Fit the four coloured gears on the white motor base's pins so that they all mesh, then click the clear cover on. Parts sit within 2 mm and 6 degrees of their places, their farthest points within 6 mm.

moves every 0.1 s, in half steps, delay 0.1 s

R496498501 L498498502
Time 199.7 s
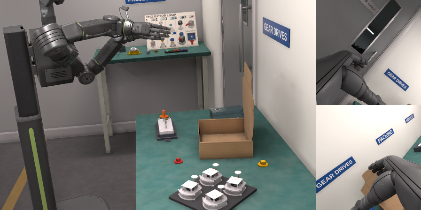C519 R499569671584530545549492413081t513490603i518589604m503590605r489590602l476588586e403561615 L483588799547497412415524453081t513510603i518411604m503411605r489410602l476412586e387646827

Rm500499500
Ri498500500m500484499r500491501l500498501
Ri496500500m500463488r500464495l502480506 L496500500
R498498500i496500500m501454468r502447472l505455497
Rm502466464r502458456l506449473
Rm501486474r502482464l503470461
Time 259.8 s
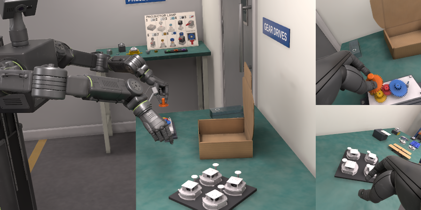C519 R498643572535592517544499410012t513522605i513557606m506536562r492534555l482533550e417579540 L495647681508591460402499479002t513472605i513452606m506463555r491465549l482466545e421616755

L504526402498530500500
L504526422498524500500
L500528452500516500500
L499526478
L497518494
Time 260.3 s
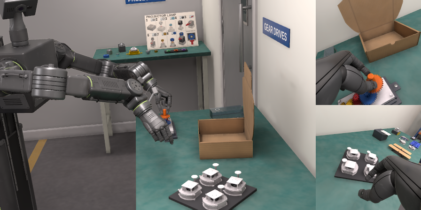C519 R498643572535592517544499410012t513522605i513557606m506536562r492534555l482533550e417579540 L496653664499591459400499498002t513472605i513452606m506463555r491465549l482466545e429623743

hold
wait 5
L498498502
hold
hold
hold
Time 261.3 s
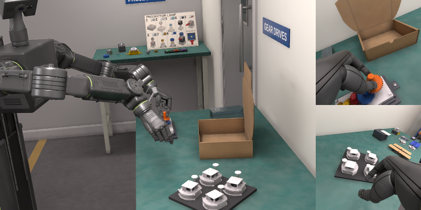C519 R498643572535592517544499410012t513522605i513557606m506536562r492534555l482533550e416579540 L496654664499591459400499499002t513472605i513452606m506463555r491465549l482466545e429625743

hold
L500502500
L500504500t502491497i501509497l500499500
L500508500
L498508500
L498510500
L498510500
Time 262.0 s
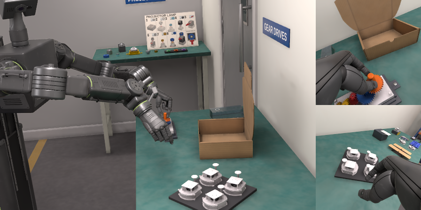C519 R498643572535592517544499410012t513522605i513557606m506536562r492534555l482533550e417579540 L496656664499591459400499499002t514472605i513452606m506463555r491465549l482465545e428625743

L498512500
L498512500
L498512500
L498512500
L498512500
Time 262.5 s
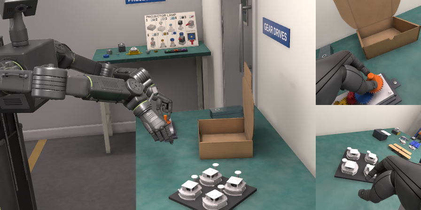C519 R498643572535592517544499410012t513522605i513557606m506536562r492534555l482533550e416579540 L496659664499591459400499499002t514472605i513452606m506463555r491465549l482465545e428626742

L498510500
hold
hold
hold
R493498489500504500500t500498500i500502500 Lt500493498i501507498
R487498476500510500500t500492500i500507500 L498498500500498498500t500498499i500502499
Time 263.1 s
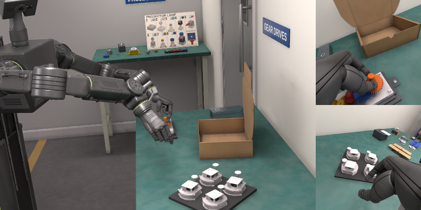C519 R498643572535592517544499410012t513522605i513557606m506536562r492534555l482533550e417579540 L496660663499591459400499499002t514472605i513452606m506463555r491465549l482465545e427627742

R479498455500520500500t500487500i500513500e486496486 Lt500501500i500499500
R473500440500526500500t500483500i499516500e482484486 L498498500500500500500t500501500i500499500e502494502
R473498438502526498500t500482500i500517500e482482486 Lt500502500i500498500
R475498443502524500500t500482499i500517499 L498494502t500502500i499498500
R481498457500518500500t500487498i500512498 L496484500t500505500i499493500m500500501r500500501l500500501
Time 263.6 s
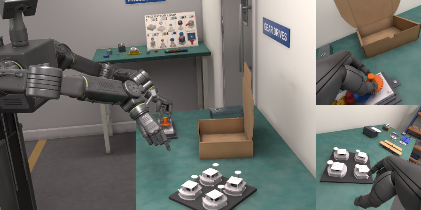C519 R494643563537592512532500405040t512504605i512576606m506536562r492534555l482533550e413577537 L496660663500591459400499498005t514474605i513450606m506463555r491465549l482465545e428626742

R486498470500512500500t500493499 L494472501t500505500i500493500m500500504r500501503
R492500485 L482462512t500503499i500495499r500501504l501502504
L469458526t499501499m500500503r500501504
L450468542t499500500m500500502
L437484551r500500502l500500502
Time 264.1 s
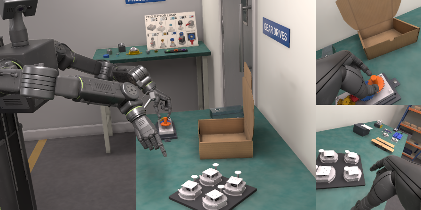C519 R492643556538592510524500403059t512491604i512588604m506536562r492534555l482533550e411577535 L494655665500591459400499498013t513479604i513443605m506463559r491466553l482467548e427624745

L437496551m500500502
L444500544
L458500531m499500502
L471500521
L484500512m500500501
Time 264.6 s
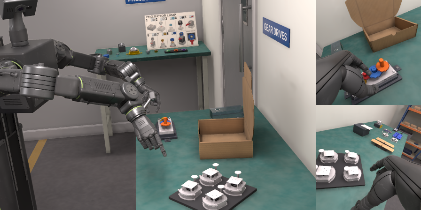C519 R491643557538592509524500403059t512491604i512588604m506536562r492534555l482533550e411577535 L482653675500591459400499498013t513479605i513442605m505463561r491466555l482467550e417618757

hold
hold
hold
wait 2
B501502503
B504508510
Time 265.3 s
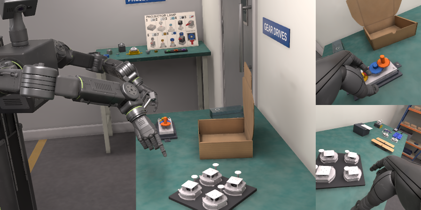C519 R492643557538592509524500403059t512491604i512588604m506536562r492534555l482533550e411577535 L481653677500591459400499499013t513479605i513442605m505463562r491466555l482467550e416616758

B508516522
B512525534
B516534545
B519542554
B522548562
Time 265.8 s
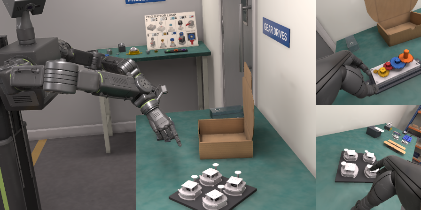C519 R506643578537592513533500406059t512491604i512588604m506536562r492534555l482533550e428577550 L484653697504591460401499489013t513479605i513442605m505463562r491466555l482467550e411616773

B523553569
B525557575
B526559579
B526561580
B526561580
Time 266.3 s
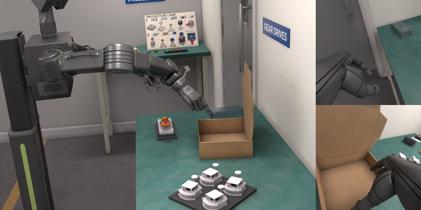C519 R534643647532592522556500417059t512491604i512588604m506536562r492534555l482533550e465577599 L482653756514591462407499464013t513479605i513442605m505463562r491466555l482467550e393616810

B525559578
B524556574
B523552569
B521547562
B518540553
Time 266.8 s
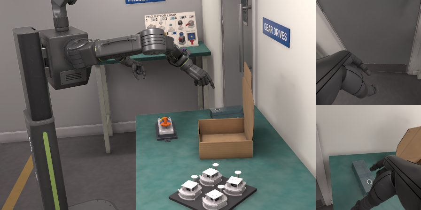C519 R543643727525592530577500436059t512491604i512588604m506536562r492534555l482533550e490577661 L463653817524591467420499440013t513479605i513442605m505463562r491466555l482467550e362616844

B515533543
B512524532
B508515521
B503507510
hold
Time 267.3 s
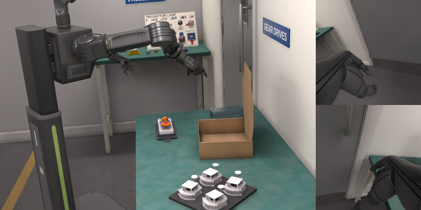C519 R538643768521592533585500448059t512491604i512588604m506536562r492534555l482533550e497577695 L446653846529591470430499429013t513479605i513442605m505463562r491466555l482467550e343616858

hold
hold
hold
hold
hold
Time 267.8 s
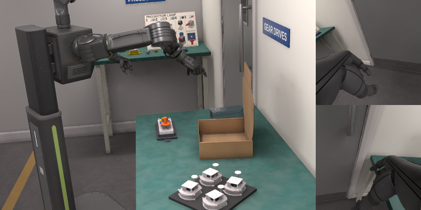C519 R538643769520592534585500448059t512491604i512588604m506536562r492534555l482533550e496577696 L446653846529591471430499428013t513479605i513442605m505463562r491466555l482467550e342616858

hold
R499498496500502500500
R498498498
hold
hold
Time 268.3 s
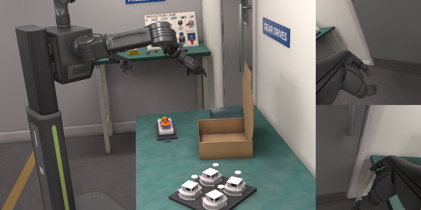C519 R538643769521592533585500447059t512491604i512588604m506536562r492534555l482533550e496577697 L446653846529591471430499428013t513479605i513442605m505463562r491466555l482467550e342616858

hold
hold
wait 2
R504502482500506500500
R510506465500514500500
R518514436500526500500e498498482
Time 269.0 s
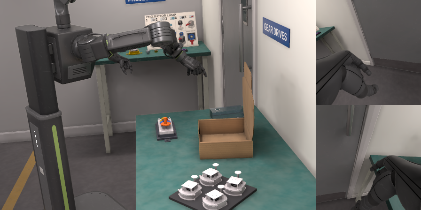C519 R539643768521592533584500446059t512491604i512588604m506536562r492534555l482533550e496577696 L446653846529591471430499428013t513479605i513442605m505463562r491466555l482467550e342616858

R527520413500536500500e497496475
R533524397500542500500e496500467
R536524390500546500500e496508465
R536526388500548500500
R536526386500548500500
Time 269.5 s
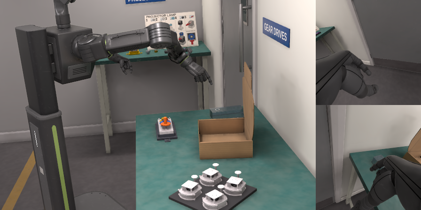C519 R545648748529592526566500425059t512491604i512588604m506536562r492534555l482533550e496577690 L446653846529591471430499428013t513479605i513442605m505463562r491466555l482467550e342616858

R536526386500548500500
R536526386498548500500e495514473
R536526390498548500500e496512481
R533524393498546500500e497508488
R530522405500540498500
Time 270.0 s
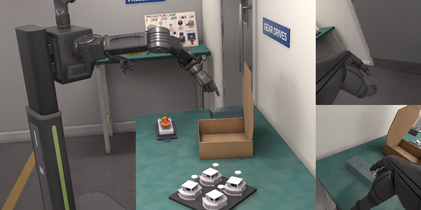C519 R554654723536592514535500406059t512491604i512588604m506536562r492534555l482533550e494580682 L446653846529591471430499428013t513479605i513442605m505463562r491466555l482467550e342616858

R524518420500534498500
R517512442500526500500
R513506459498518500500
R507502477
R501500490
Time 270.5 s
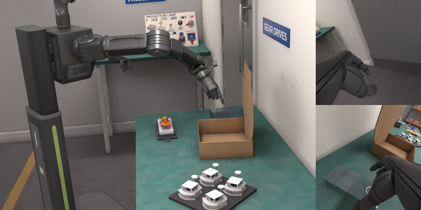C519 R559658708538592506514500401059t512491604i512588604m506536562r492534555l482533550e494583680 L446653846529591471430499428013t513479605i513442605m505463562r491466555l482467550e342616858

hold
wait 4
Ri502501500m499500506
Rt500499500i504501500m499505522
Ri506501500m499526537
Ri505501501m501547535
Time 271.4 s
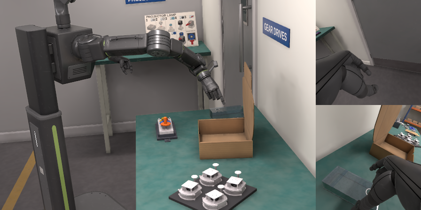C519 R559658708539592505513500401059t512490603i515588604m503536571r492534555l482533550e494583680 L446653846529591471430499428013t513479605i513442605m505463562r491466555l482467550e342616858

Rm502542519
Rm500528504
Rm500513499
hold
R500500498t500503501i501496501m500497500
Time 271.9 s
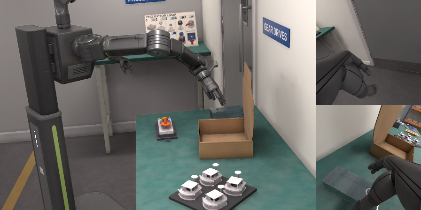C519 R559658708539592505513500401081t512490603i519588605m506586605r492534555l482533550e494583680 L446653846529591471430499428013t513479605i513442605m505463562r491466555l482467550e342616858

R511504495t500506502i500499501m500498501
R521512493t500510503i500498501m500496501r500500498l500500499
R531528492t500503500m500498500r500499500l500500501
R531544492t500501500i500501500m500499500r500500501l500500501
R521550494t500504501i500499500m500498500r500500499l500500499
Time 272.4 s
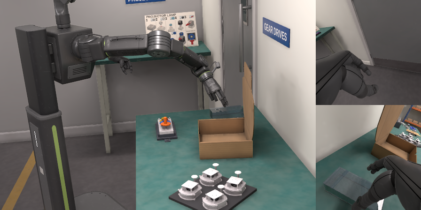C519 R562660707539592505513500401075t512497605i520585606m506584606r492534555l482533550e495585682 L446653846529591471430499428013t513479605i513442605m505463562r491466555l482467550e342616858

R508548497r500500497
R500536498l501500498
R496526498r500500498l501500498
Rt500501500i500503499r500500498l501500498
Rt500494498i501504498m500501499r500500503l500500502
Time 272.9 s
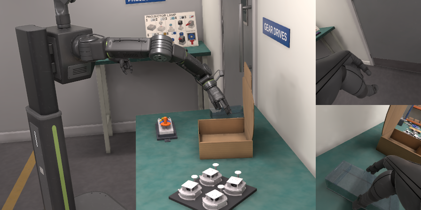C519 R565670706539592505513500401068t513501606i519580607m506582606r492533553l483533548e496590686 L446653846529591471430499428013t513479605i513442605m505463562r491466555l482467550e342616858

Rt500495499i501506499m500499500
Rt500501500i500503499m500497500r500501501l500501501
R498498500t500497499i500505498m500501500l500500499
Rt500501499i500498499m500498500r500500501l500500501
Rt500501499i500496500m500495500
